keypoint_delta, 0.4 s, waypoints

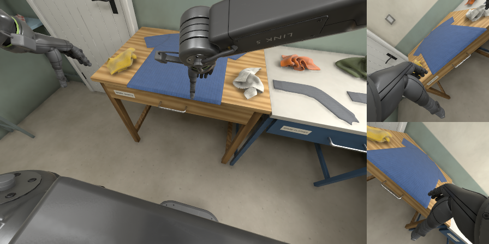R 39 290 348, 0 100 0, 25 0 97, 81, tips 13 -10 103, 18 89 104, 3 90 105, -11 90 102, -24 88 86. L -302 245 345, 0 100 0, -25 0 -97, 81, tips 13 10 103, 18 -89 104, 3 -90 105, -11 -90 102, -24 -88 86. Base. Head 14 54. Camera 639, 0 82 58, 100 0 0

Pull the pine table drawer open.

R500501500499499500499499500 L500501500511500544489499456t543411464i505469478m500466486r497474485l492488490 B500500500
